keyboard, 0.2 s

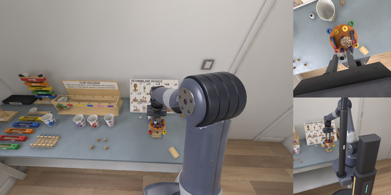R 57 566 440, 0 100 1, 100 0 -3, 29. Base. Camera 1528, 0 65 76, 100 0 0

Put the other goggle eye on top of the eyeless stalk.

> r2 z9
